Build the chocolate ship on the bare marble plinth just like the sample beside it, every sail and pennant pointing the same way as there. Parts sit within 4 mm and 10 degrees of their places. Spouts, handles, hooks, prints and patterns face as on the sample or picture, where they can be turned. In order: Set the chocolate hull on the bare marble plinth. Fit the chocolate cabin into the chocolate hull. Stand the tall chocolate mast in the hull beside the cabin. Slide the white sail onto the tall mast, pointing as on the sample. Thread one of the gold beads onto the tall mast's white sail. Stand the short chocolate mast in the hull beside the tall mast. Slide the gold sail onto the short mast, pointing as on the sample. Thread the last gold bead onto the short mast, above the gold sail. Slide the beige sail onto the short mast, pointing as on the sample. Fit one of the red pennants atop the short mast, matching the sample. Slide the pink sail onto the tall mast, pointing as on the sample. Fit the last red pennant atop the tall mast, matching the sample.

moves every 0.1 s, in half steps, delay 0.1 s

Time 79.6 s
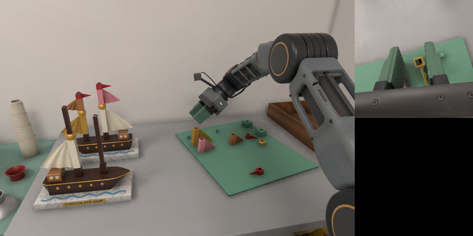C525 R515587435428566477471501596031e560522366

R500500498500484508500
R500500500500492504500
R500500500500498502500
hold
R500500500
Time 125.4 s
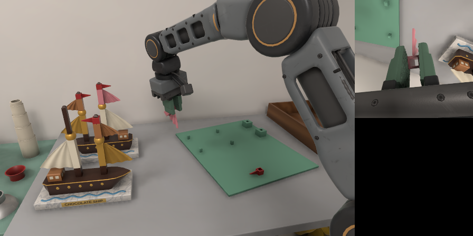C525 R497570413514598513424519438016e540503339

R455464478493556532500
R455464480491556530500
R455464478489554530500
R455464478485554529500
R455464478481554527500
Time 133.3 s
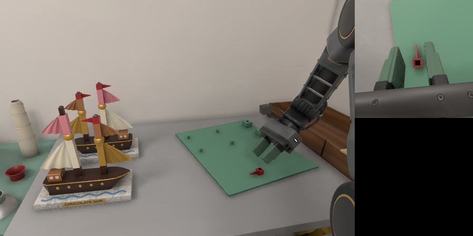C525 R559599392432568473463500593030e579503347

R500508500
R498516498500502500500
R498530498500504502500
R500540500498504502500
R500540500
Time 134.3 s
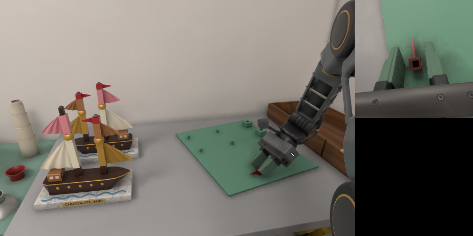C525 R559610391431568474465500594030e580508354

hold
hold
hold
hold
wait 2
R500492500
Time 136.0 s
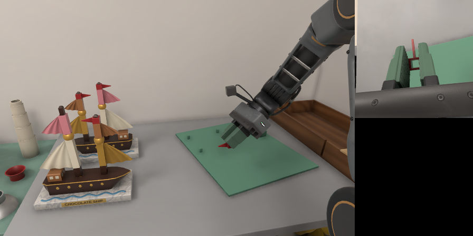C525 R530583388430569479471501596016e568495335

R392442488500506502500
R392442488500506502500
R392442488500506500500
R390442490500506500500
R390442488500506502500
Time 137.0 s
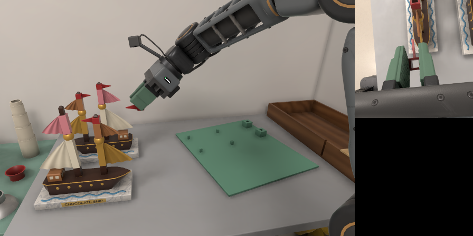C525 R471551382429569486481501598016e554492322

R390460488500506502500
R400476490
R416490493500504502500
R442504496
R464510499
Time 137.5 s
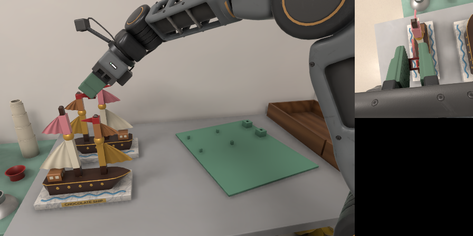C525 R445544379428568488485501599016e542496326

R484508501502502500500
hold
R500500500
hold
hold
hold
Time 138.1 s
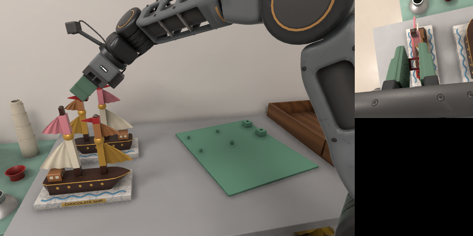C525 R442545379428568490486500599016e539498327

R492500498
R480502497
R464504495
R454504494
R452504492
R460506494
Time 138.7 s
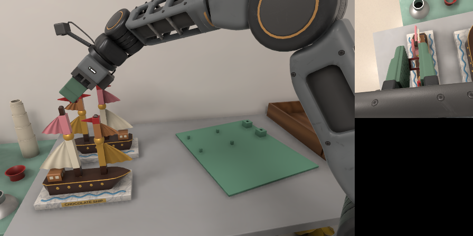C525 R434546378428569490486500599016e535500329

R474508495500500502500
R486510497
R498514500
R506516502
R516516503
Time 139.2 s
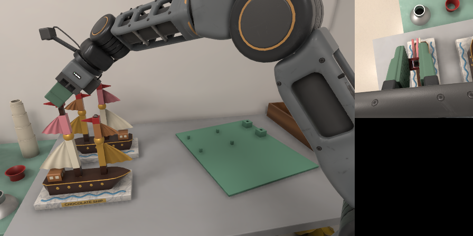C525 R428549377427568490486500599016e531503330

R522514505
R522512505
R516510503
R504506500
R494502500
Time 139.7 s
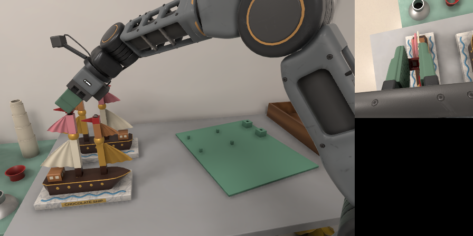C525 R432552378427568490486500599016e533502330

R490502498
R490502498
R494502500
R498502500500500500514
hold
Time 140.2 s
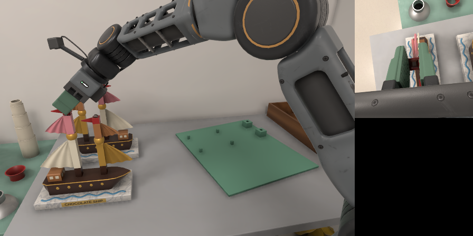C525 R431553378427568490486500599016e532503330

hold
hold
R500500500
hold
hold
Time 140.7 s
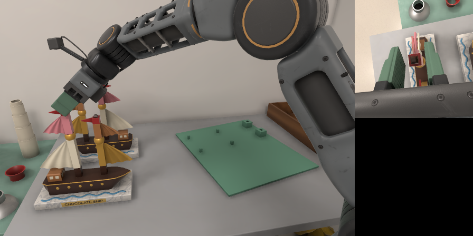C525 R431553378427568490486500599030e532503330

hold
R508494502500500500540
R518484503500500500540
R532468505500500500540
R542456506500500500540
R546448508500500500537
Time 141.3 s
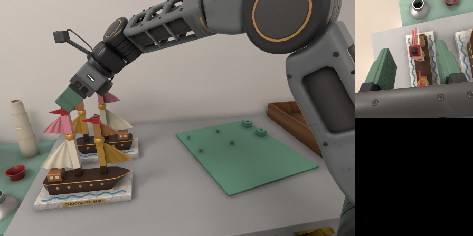C525 R436548379427568490486500599061e535501329

R544444506
R538440506
R532442505
R522456505
R512472502
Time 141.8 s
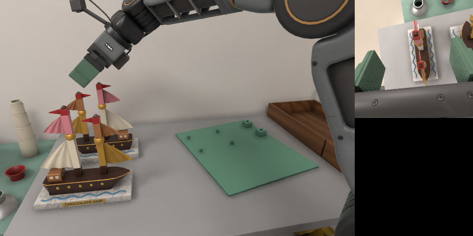C525 R446533380427568490486500599094e543496326

R504486500
R502496500
hold
hold
hold
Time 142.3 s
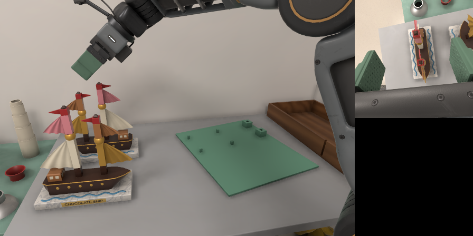C525 R447530380427568490486500599094e544495325

hold
hold
hold
hold
hold
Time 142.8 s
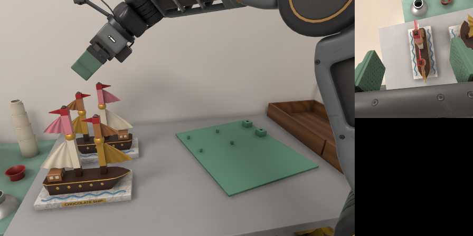C525 R447531380427568490486500599094e544495325

done
